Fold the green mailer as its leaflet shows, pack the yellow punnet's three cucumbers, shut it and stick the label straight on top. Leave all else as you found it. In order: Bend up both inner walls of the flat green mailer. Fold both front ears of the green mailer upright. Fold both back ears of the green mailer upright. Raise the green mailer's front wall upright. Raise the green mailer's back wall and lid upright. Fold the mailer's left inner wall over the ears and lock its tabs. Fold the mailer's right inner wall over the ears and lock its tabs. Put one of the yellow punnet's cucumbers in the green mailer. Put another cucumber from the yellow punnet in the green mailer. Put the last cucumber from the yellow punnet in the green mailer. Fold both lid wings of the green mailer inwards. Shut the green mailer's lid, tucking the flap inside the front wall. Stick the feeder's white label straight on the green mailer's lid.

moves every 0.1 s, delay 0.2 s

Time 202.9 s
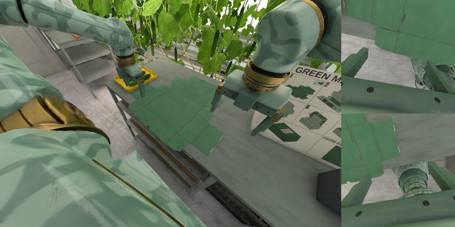C550 R542567298500600500573500432110e588509242 L458585357500600500573500432110e402504318 E543550

hold
R500496499 L500496499e502492499
R499489499e495483496 L499489499e505479497
R499480498e492473494 L499480499e507469496
R499477498e491471494 L499477499e506468497
R500481499e493476495 L499480499e504473499
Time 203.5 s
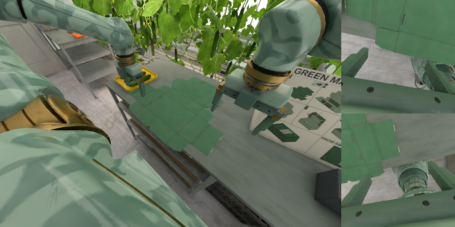C550 R542566298500600499573500432110e588509242 L458585357500600500573500432110e404503318 E543550

R501489501e495484497 L500488501e504482501
Le503491501
hold
hold
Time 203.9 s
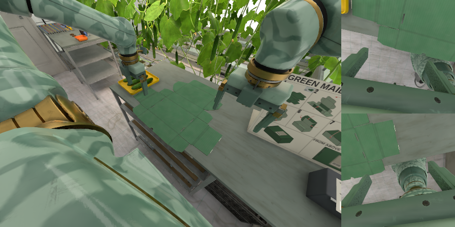C550 R545567301500600500573500432110e587506243 L461585360500600500573500431110e408499320 E543550

L500499499
hold
R500499500 B500501500
B499505500
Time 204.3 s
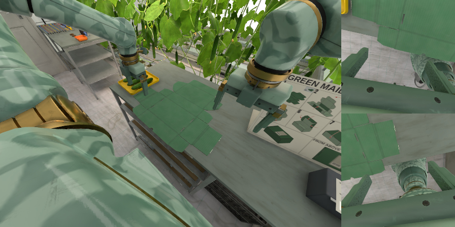C550 R545567301500600500573500432110e587506242 L461585360500600500573500431110e409498320 E543550

B498510500
B497516499
B496522499
B495527499
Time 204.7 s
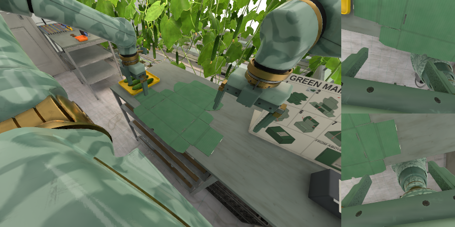C550 R545567301500600500573500432110e587506242 L460585360500600500573500432110e409498320 E543550

B494532499
B493536499
B492540499
B491543498
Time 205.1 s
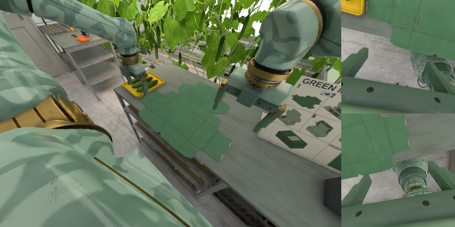C550 R545567301500600500573500432110e588506242 L460585360500600500573500432110e410498319 E543550

B491546498
B491547498
B491548499
B491548499
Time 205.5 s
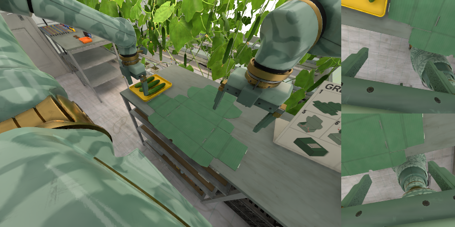C550 R545567301500600500573500432110e589506241 L461585360500600500573500432110e410498319 E543550

B491548498
B491547498
B491545498
B492542499
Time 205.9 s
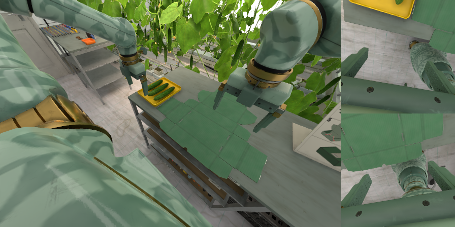C550 R545567301500600500573500432110e589506241 L461585360500600500573500432110e411498319 E543550

B492538499
B493534499
B494530499
B496525499
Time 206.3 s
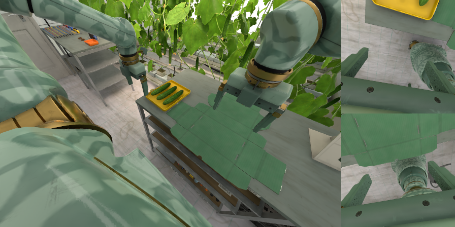C550 R545567301500600499573500432110e589506241 L461585360500600500573500431110e410498319 E543550

B496519499
B497513499
B498508500
hold
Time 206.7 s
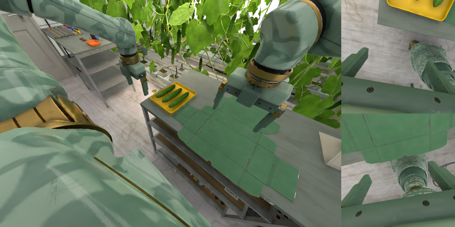C550 R545567301500600499573500432110e587506242 L461586360500600500573499431110e409498320 E543550

hold
hold
hold
hold
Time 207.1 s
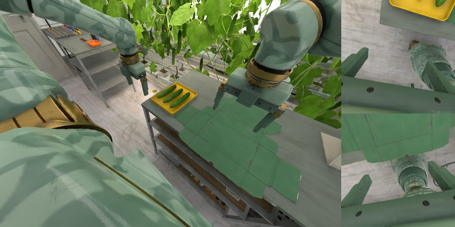C550 R545567301500600500573500432110e587506242 L461585360500600500573500432110e408498320 E543550

hold
hold
E499500
E484500
E456499
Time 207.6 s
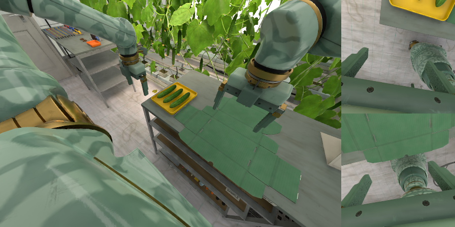C550 R545567301500600500573500432110e587506242 L461585360500600500573500432110e408498320 E543550

E421498
E392497
E377496
E380496
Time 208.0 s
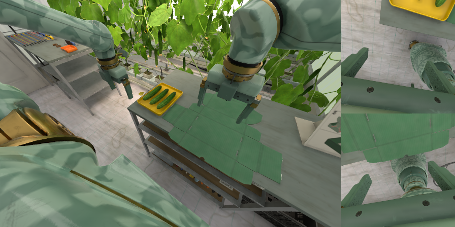C550 R530567309500600500585500447110e583506259 L436585350500600500585500447110e393498301 E532550

E400497
E435498
hold
hold
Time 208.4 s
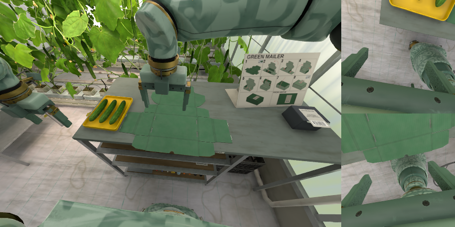C549 R491567314500600500600500492110e560506295 L388586308500600500600500492110e372499245 E504549

hold
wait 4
L500500499
L499501498500498499500e497505496
L498503496500495497500e492512491
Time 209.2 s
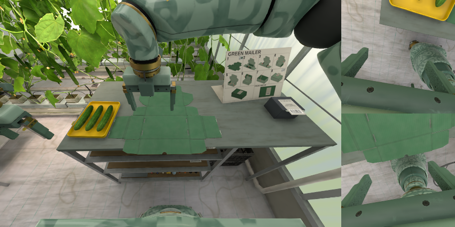C549 R484568314500600500600500499110e555506299 L383586299500600500600500499110e371499235 E500549

L497506495500493496500e489518489
L497509494500492495500e487524487
L500513495500491493500e485532487
L505516497499490492500e484539489
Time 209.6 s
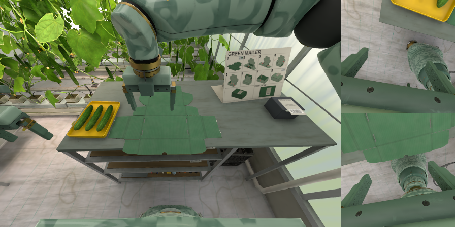C549 R484567314500600500600500499110e555506299 L382587298504600500600496505110e369503232 E500549

L510520500498491491500e485544495
L517522504498493491500e487549502
L524522509497495492500e490551510
L532520515497498493500e493552519
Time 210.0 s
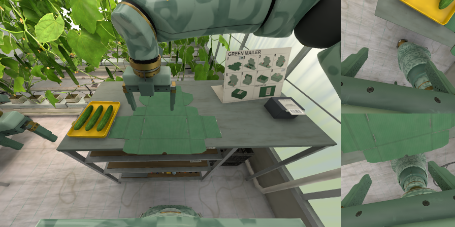C549 R484567314500600500600500499110e555506299 L383594297515599500597485519110e363518228 E500549

L538517520497501494500e498551529
L541512525498503497500e503543536
L542507527498505500500e509534545
L542499530500508503500e513523549
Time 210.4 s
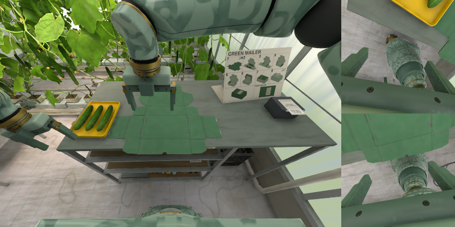C549 R484567313500600500600500499110e555506299 L395602302526597497594476523110e360540235 E500549

L540494530501509506500e516514550
L537489528502508508500e519506549
L533486527504507510500e520499545
L527484524505507510500e519494538
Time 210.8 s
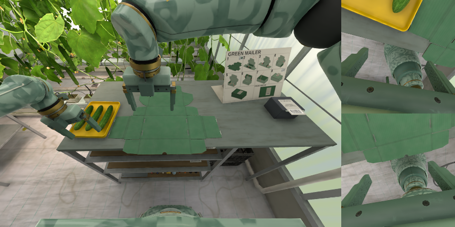C549 R484568314500600500600500499110e555506299 L412604314522597492597479514110e365551255 E500549

L522484520505506510500e518490533
L517486516504505509500e516488527
L513488513504504507500
L508491508503502504500
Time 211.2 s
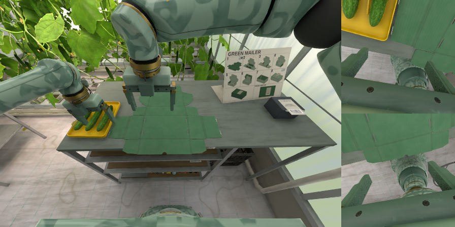C549 R484568314500600500600500499110e555506299 L424598324508600496600493504110e373549272 E500549

L504495503502501502500
hold
L500500500
hold
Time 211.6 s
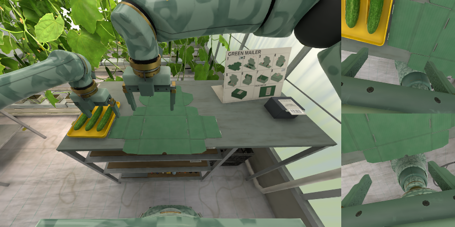C549 R484567313500600500600500499110e555506299 L428594328500600500600500500110e377546277 E500549

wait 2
R499500498499501501500
R496500496498503503500
R493500494496506505500e503500500
R490500492494508507500e504500500
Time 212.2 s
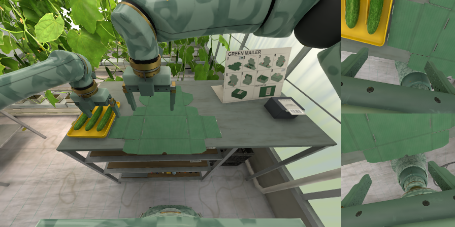C549 R484567313500600499600500499110e555506299 L428594328500600500600500500110e377546277 E500549

R487499489492511509500e506502501
R484498487490514511500e507504502
R481496486487517513500e508502501
R478493485484519514500e508504502
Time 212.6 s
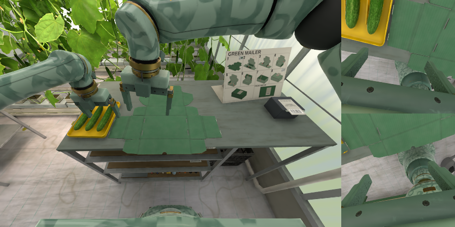C549 R480568310490599492599509487110e557507300 L428594328500600500600500500110e377546277 E500549

R475489485481523515500e510507503
R472485486478527516500e510507503
R470479488474530517500e512508503
R469472492470533517500e514509503
